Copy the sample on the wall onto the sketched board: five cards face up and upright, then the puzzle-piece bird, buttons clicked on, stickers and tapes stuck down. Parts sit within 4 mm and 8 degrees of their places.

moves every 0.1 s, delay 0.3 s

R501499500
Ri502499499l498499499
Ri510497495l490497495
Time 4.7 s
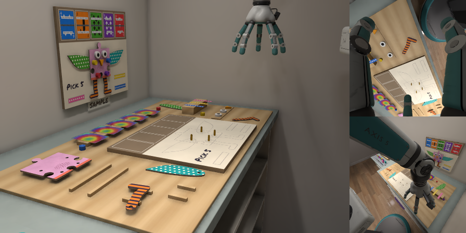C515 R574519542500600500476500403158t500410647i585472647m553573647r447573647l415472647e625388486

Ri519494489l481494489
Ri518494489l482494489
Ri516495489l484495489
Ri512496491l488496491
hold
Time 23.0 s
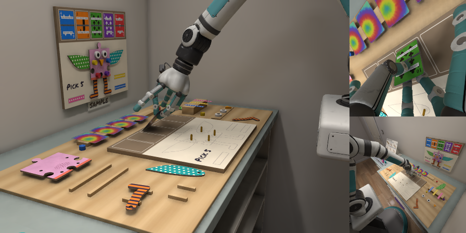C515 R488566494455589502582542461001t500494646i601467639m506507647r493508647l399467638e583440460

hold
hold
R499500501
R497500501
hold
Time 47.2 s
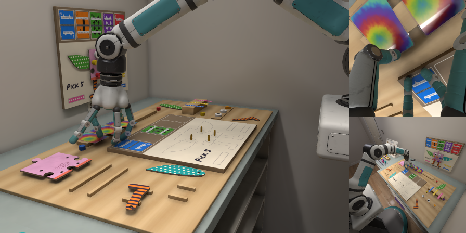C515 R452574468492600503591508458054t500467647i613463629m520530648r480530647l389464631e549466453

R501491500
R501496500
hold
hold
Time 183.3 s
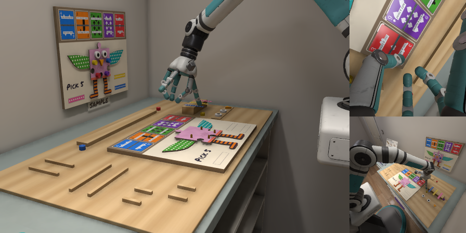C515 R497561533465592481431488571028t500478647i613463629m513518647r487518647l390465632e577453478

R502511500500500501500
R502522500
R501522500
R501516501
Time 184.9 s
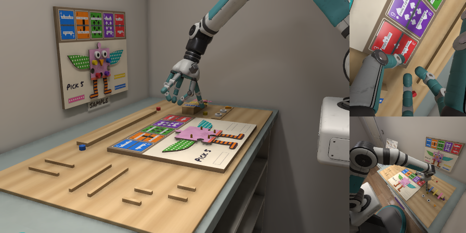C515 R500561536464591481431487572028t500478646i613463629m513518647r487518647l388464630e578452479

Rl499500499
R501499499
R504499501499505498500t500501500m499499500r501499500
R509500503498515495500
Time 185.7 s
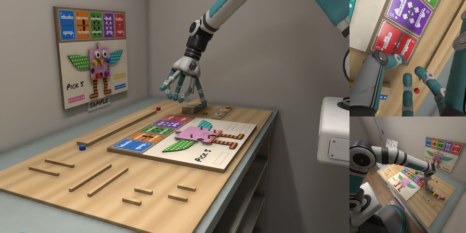C515 R502561537466593484443493582026t500479646i613463629m512517647r487517647l387463629e579451478

R523503512493543486500
R523503512495544487500
R524503511498544489500
R524503511499544490500
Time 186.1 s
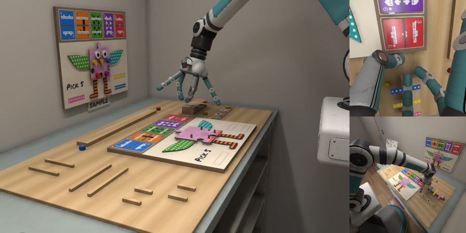C515 R512563542477597491501510600026t500479646i613463629m512517647r488517647l387463629e581451479

R523503511500544490500
R520505511500541490500
R517508509500534492500
R511512505500520495500
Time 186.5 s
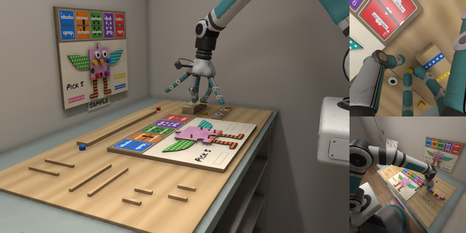C515 R523565548490599498564508576026t500479646i613463629m512517647r488517647l387463629e582451479

R505513502501508498500
R501508500
hold
R501499499500500500500
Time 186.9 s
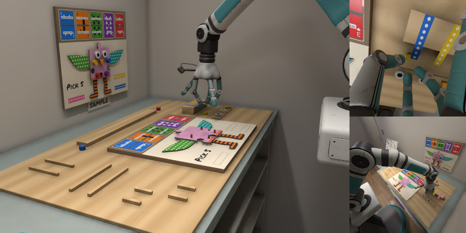C515 R529569551500600500590500543026t500479646i613463629m512517647r488517647l387463629e580453482

R501499499
R501497499
R500490498500499500500
R500486496500496500500
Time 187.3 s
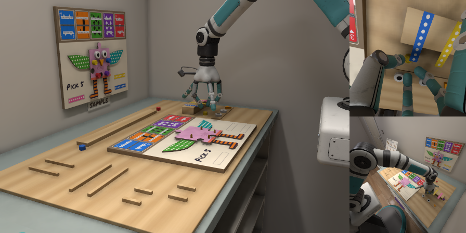C515 R529571551500600500591500542026t500479646i613463629m512517647r488517647l387463629e580453482

R500490488500490500500
R500498483499486500500
R500507488499490500500
R500513495500496500500
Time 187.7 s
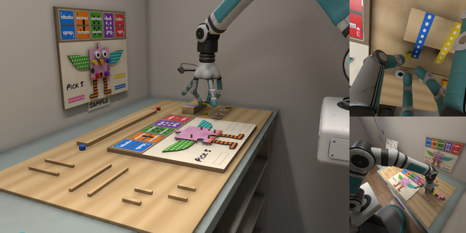C515 R529567549500600500587500549026t500479646i613463629m512517647r488517647l387463629e581451479

R500509499
hold
hold
R501498499
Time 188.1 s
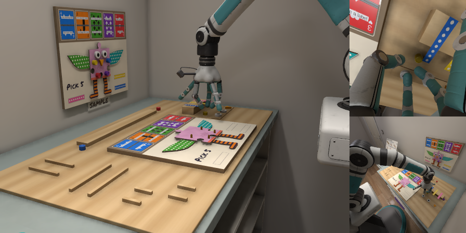C515 R529571546500600500582500557026t500479646i613463629m512517647r488517647l387463629e580451479

R501491500
R501485502500502500500
R502489510500509501500
R503498515500515501500
R503507512500511500500
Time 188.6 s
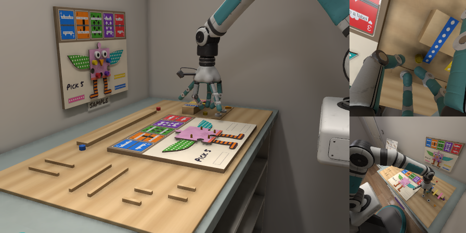C515 R529569546500600500582500557026t500479646i613463629m512517647r488517647l387463629e581450478

R502513505500504500500
R501509501500501500500
hold
hold
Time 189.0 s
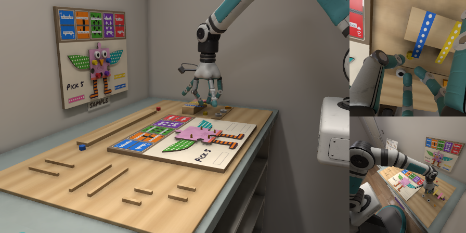C515 R529569551500600500590500543026t500479646i613463629m512517647r488517647l387463629e581453482

R500507499501500500500
R500515499
R500515499
R500510499
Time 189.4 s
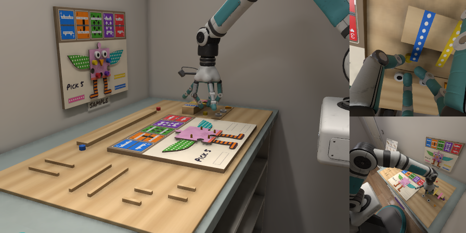C515 R529571551500600500590500543026t500479646i613463629m512517647r488517647l387463629e580454482

R501505499
R501501500
hold
hold
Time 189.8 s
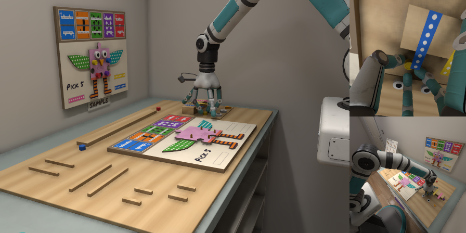C515 R529578551500600500590500543026t500479646i613463629m512517647r488517647l387463629e579456484

Rt500501500m499498500r501498500
Rt500505500m497495500r503496500
Rr503496500
Rt500505500m496495500r504496500
Rt500505500m496495499r504495499
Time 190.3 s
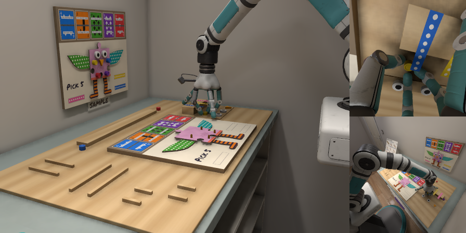C515 R529578551500600500590500543022t500480646i613463629m511515647r489515647l387463629e579456484

Rt500499500m499499499r504495500
Rr503495500
Rt500505498m497496498r501498499
Rt500510496i498501502m495493497r502497497l504501503
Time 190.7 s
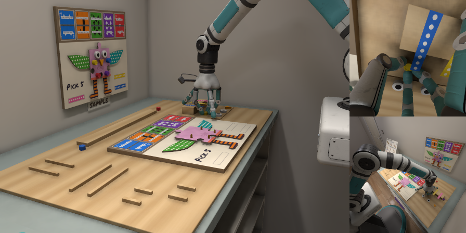C515 R529578551500600500590500543014t500483648i613463629m509513648r492511647l387463629e579456484

Rt500509497i495502505m496494498r501499498l506502505
Rt500507497i494502506m497494497r502498498l506502505
Ri494502505l506502505
Rr502497498l506502505
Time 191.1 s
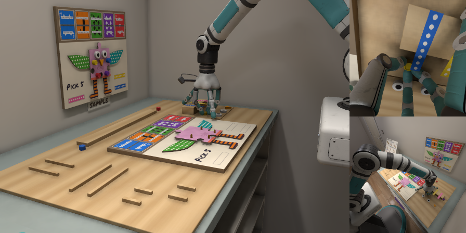C515 R529578551500600500590500543013t500484647i611464631m508513648r493510647l391464632e579456484

Ri497501503m497493497l506502504
Rt500507496i497501503m497492496r502497497l506502504
R501499498t500508496i496502503r503496497l506502504
R501493499i494502504m496491495l507502504
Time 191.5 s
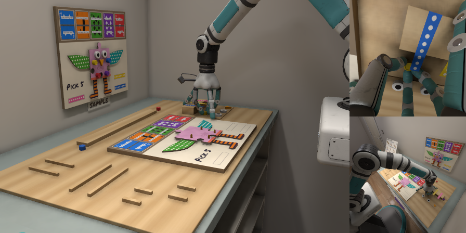C515 R529577551500600501590500543013t500484647i606465635m508513648r493510647l397467637e579456484

R502488499i494502505l507502504
R505487497r502497498l507502504
R507488496l506502503
R505485497
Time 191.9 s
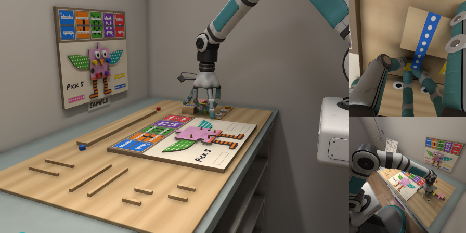C515 R529575551500600500590500543012t500484647i602466639m508512648r493509646l405469642e579455483

R502482496
R498484488500498500500t500506497m498493497r501499499l499500500
R495489477500495500500i502500498l497499498
R491494462500492500500i503499498l495499498
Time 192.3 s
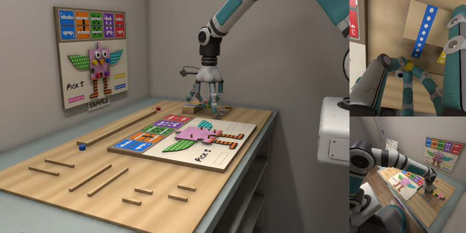C515 R531569550500600500590500543012t500484647i600467640m508512648r493509646l410471645e582451480

R489498450500489500500i504499497r501498499l496499498
R488499445500488500500
R488499444500488500500m497492496l498499499
R487499443499488500500t500507497l499499499
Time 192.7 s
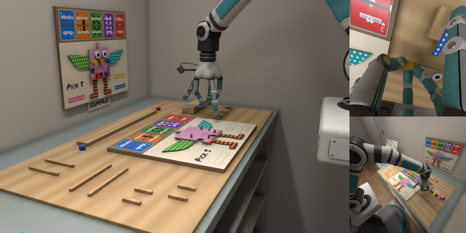C515 R527566534500600501585500553013t500484647i600467640m509512648r493510646l406470643e583445471

R487499444499488500500t500507496i502499498m497491495
R488499444499488500500t500508496i501500499m496491495r502497499l502501501
R488499444499487500500l504501502
R488499444500487500500i501500499r502497498l505502503
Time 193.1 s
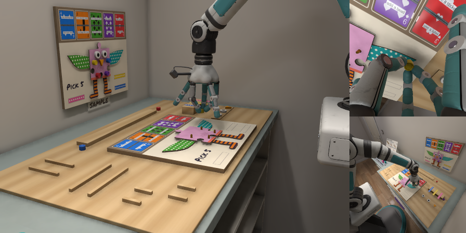C515 R521566509500600501573499568013t500484647i600467640m509512648r493510646l405469642e584440459

R488499445500488500500
R489499449499489500500l503501501
R490501455499491500500
R493505471499494501500
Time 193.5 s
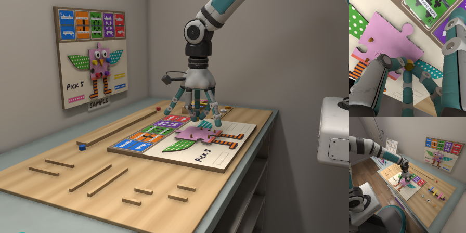C515 R515566484500600501558499581012t500484647i596469642m509512648r493509646l409470644e585437449

R498509487499497501500
R501507496499499500500t500507496r501499499
Rt500506497i506498496m497492496r500500501l497499499
Ri507498495l495498498
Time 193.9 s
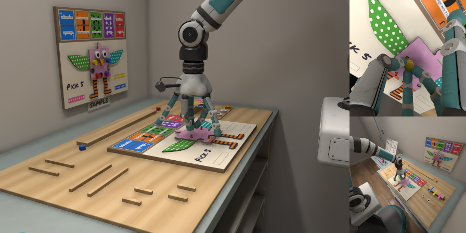C515 R512568470500600501550499587012t500484647i595469643m509512648r493509646l411471645e583437445

Rr500499500l495498498
R501499501t500507497i505498496r501498499
hold
R501499502
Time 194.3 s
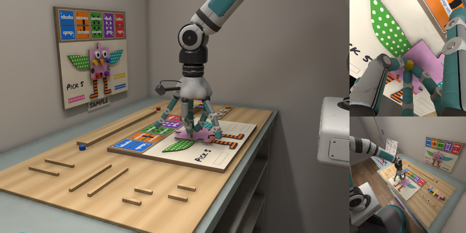C515 R512569470500600501550499587013t500484647i598468641m509512648r493510647l406469643e583437445

Rt500507496
hold
Rm496491495
Ri504499497r502499498l501501500
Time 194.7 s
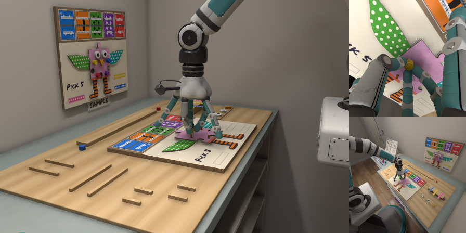C515 R511569470500600500550500587013t500484647i598468641m509512648r493510647l405469642e583437445

Rl502501501
R502501501t500508496
R503504500i503499498l502500501
R503505500r501498499
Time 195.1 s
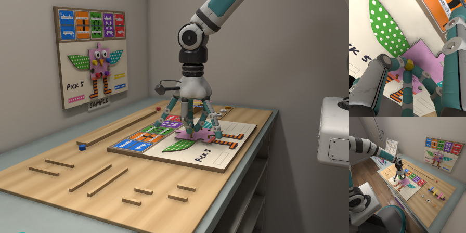C515 R511569470500600500550500587012t500484647i598468641m509512648r493510646l406470643e583438445

R502505500l502501501
R502503501499500500500i501500499l502501501
hold
R501499500l502501501
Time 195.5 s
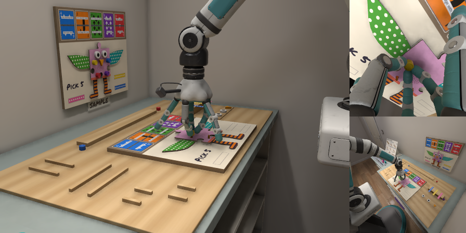C515 R512571470500600500550500587012t500484647i600468640m509512648r493510646l408470644e581438446

hold
hold
R501500500t500504498i502499499m498495498r501499500
R501501500t500499500i501500500m500499500r500499500l499500500
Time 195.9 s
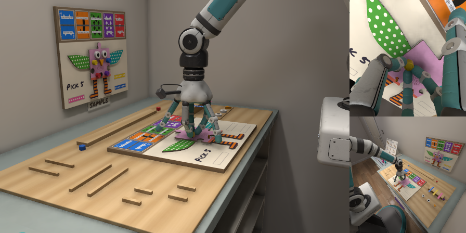C515 R512572470500600500550500587012t500484647i597469642m509512648r493510646l410471645e581438446

R501501501m500501500r500501500
Rt500499500r499501500
Rm501501500
R502498500t500499500i502499498r499502500l499499499
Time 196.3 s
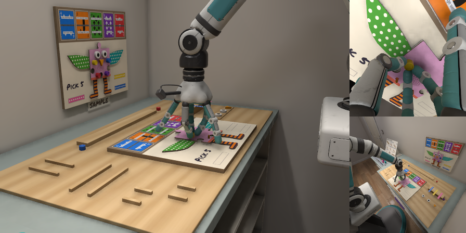C515 R512572470500600500550500587014t500483647i596469642m509513648r493510646l409471645e581438446

R502491500t500495500i505498497m504505499r497505500l496498498
R501484500t500493499i506498496m504505499r495507500l488496493
R501488500t500496499i511496492m503504499l487496492
Ri514495489l486495489
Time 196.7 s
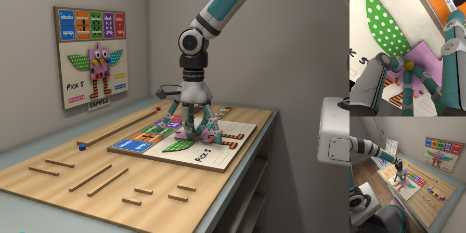C515 R512571470500600500550500587019t500481647i595470643m510515648r491512646l408470644e582438446

R501499501t500501500
Rl492497493
R501498500500499500500i504499496r499501500
R495496499500495500500i503499497
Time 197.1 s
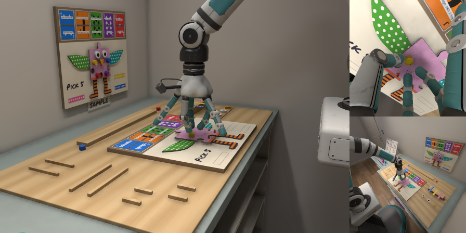C515 R512568470500600500550500587029t500477646i608465634m513518647r487518646l393465634e584437445

R486493498500489501500t500499500i503499497
R471494497500477501500
R456497495500466500500
R446500493500459500500i503499497
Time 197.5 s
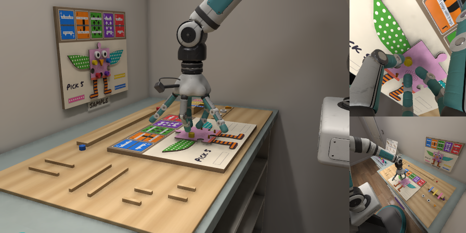C515 R509566469500600500542500591030t500477647i610464632m513518647r487519646l388463630e582438445

R443500492500457500500
R444499492500457501500
R444499493500457501500
R444499493500456501500
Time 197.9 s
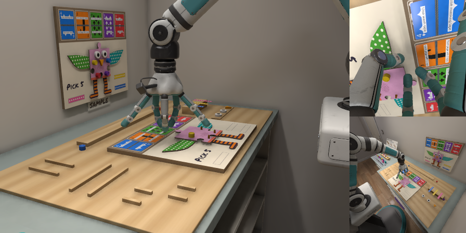C515 R486566467501600500485500599030t500477647i611464631m513518647r486519646l388463630e567446446

R444499492500456501500
R445498493500458501500
R448499493500460501500
R454500494500465501500
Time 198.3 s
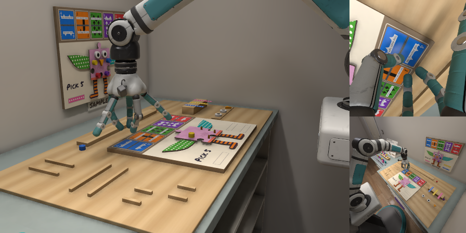C515 R460566463501600500426500568030t500477647i611464631m513518647r486519646l388463630e551460446

R461501496500470501500
R472505497500478501500
R485511498500488501500
R495511500500495501500
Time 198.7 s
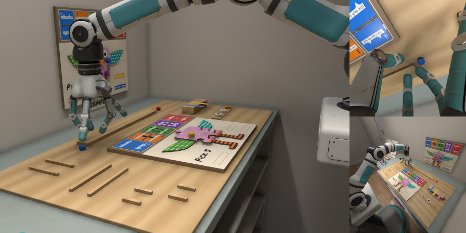C515 R439567460501600500402501519030t500477647i611464631m513518647r486519646l388463630e537479446

hold
hold
hold
hold
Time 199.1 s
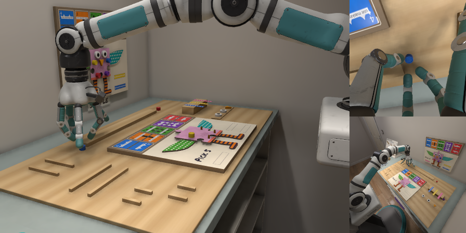C515 R435571460501600500400500508030t500477647i611464631m513518647r486519646l388463630e534487446

R501508499
R501516498499501501500
R501516498
R501510500
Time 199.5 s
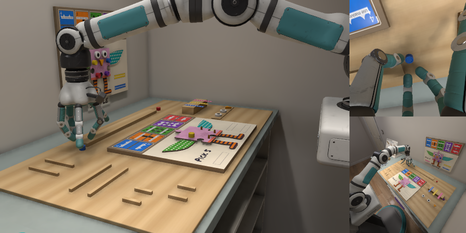C515 R435572460500600500400500508030t500477647i611464631m513518647r486519646l388463630e534487446

hold
R502500500
hold
hold
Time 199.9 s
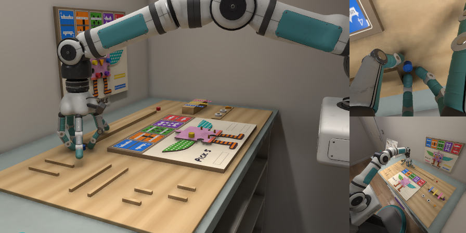C515 R435578459500600500400500509030t500477647i611464631m513518647r486519646l388463630e533489446

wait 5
Rt500503500i502499498m498496499r502498500
Rt500505500m497495499r503496500
Rt500505500
Rt500505500i501500499m497496500r503496500
Rt500505500m497497500r503496500
Rt500505500m497497500r503496500
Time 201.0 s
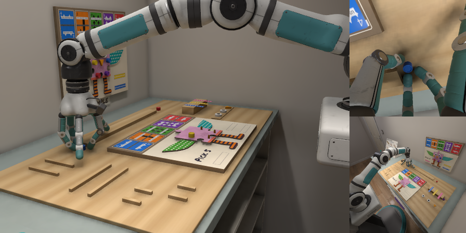C515 R435578459499600500400500509023t500480647i612463630m511515646r488517647l388463630e533488446

Rt500505500m497496500r503496500
Rt500502499m499498499r501498499
Rt500505496i499500500m497496497r503496497l503501503
Rt500507495i495501504m496495496r504495496l506502505
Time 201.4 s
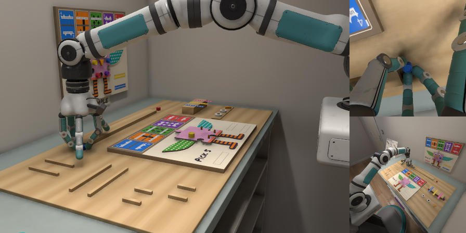C515 R435578459499600500400500509015t500485647i611464631m509513647r491513647l388463630e533488446

Ri493502506m497495497
Ri495502504m497496497r503496497l506502505
Rt500506497i496501503l506502505
Ri497501502l506502504
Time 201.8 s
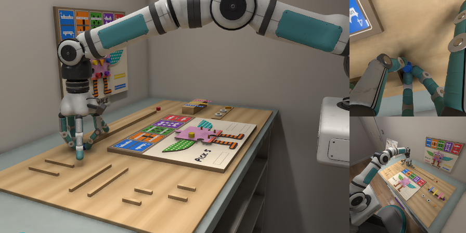C515 R435578459500600500400500509014t500485646i605466636m508512647r491513647l393465634e533488446

Ri497501502l506502504
R502494500l506502504
R502486500i497501502l506502504
R502481501500500500500i497501502l506502504
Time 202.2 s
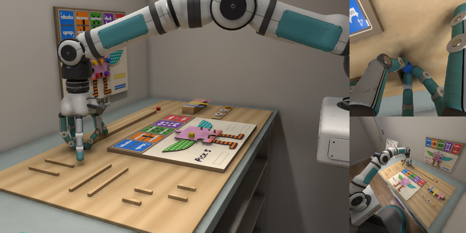C515 R435578459500600500400500509014t500485646i600467640m508512646r491513646l398467638e533488446

R504479501l507502504
R507482502
R511484504500501500500
R521488508500503500500l503501501
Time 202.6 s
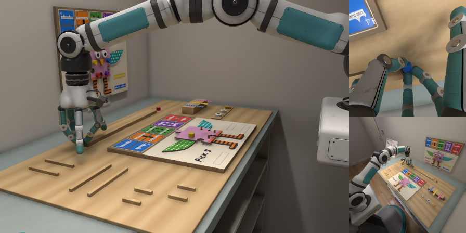C515 R435571459500600500400500509014t500485646i597468641m508512646r491513646l405469643e534485445

R536493513500504500500
R547496517500505500500
R552497519500506500500
R554499519500507500500
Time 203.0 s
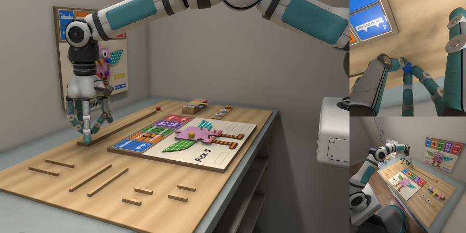C515 R445566462500600500401500512014t500485646i597468642m508512646r491513646l410470645e541472446

R554500519500507499500
R554499519499506499500
R555499519499506499500
R555499519500506499500
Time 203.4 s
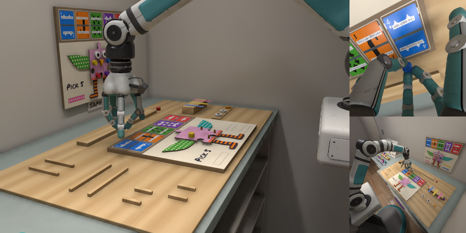C515 R468566471499600500403499522014t500485646i597468642m508512646r491513646l410470645e556455449

R554499520501506499500
R554499520500506500500
R554499519500506500500
R552499518500506499500
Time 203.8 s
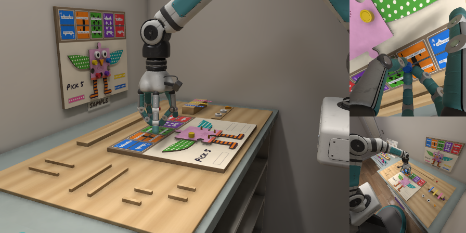C515 R492566479499600500405499531014t500485646i597468642m508512646r491513646l410470645e570445451

R548500517500506499500
R538502514500505499500
R522507508
R509509503
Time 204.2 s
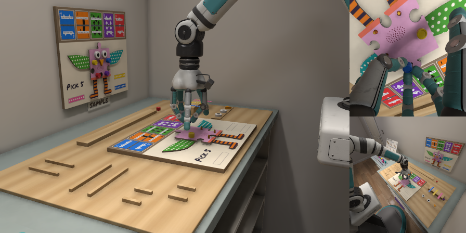C515 R514566487499600499408499540014t500485646i597468642m508512646r491513646l410470645e584438451

R503505501
hold
hold
R501501499
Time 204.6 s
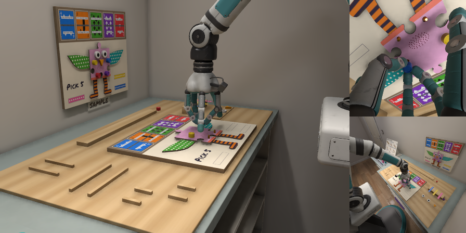C515 R520569489500600499409500542014t500485646i597468642m508512646r491513646l410470645e585438452

R500504499
R500505499
R501504500
R502502500
hold
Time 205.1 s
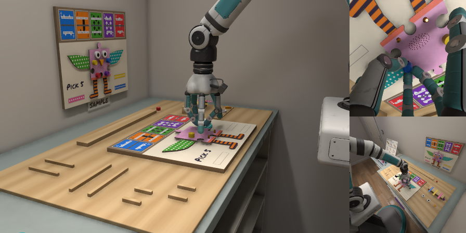C515 R520570489500600500409500542014t500485646i597468642m508512646r491513646l410470645e584438452

hold
R501501500t500504498m498496498r502496498
R501502500t500501499m499499499r501499499
Rt500499500m500501500r500501500
